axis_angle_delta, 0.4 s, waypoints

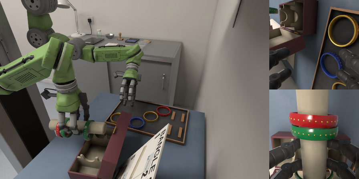R 440 -120 140, 0 0 -100, -23 97 0, 32, tips 18 -24 146, 18 24 145, -18 24 145, -18 -24 146. L 526 115 106, 14 -76 -63, -14 61 -78, 75, tips 19 46 147, 18 -45 147, -18 -45 147, -18 45 147. Base. Camera 770 -428 536, -30 79 -53, 94 35 -1

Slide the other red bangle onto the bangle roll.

right position: 0.1 0.0 0.0; rotation: 0.00 0.00 1.00 44.4; gripper: 1.8; thumb: 0.0 2.8 -1.2; index: 0.0 -4.4 -2.5; middle: 0.0 -4.4 -2.5; ring: 0.0 4.0 -2.0
left position: 4.0 3.6 -1.0; rotation: 0.96 0.13 0.23 17.9; gripper: 7.5; thumb: 0.0 0.0 0.0; index: 0.0 0.0 0.0; middle: 0.0 0.0 0.0; ring: 0.0 0.0 0.0
base: 0.0 0.0 0.0
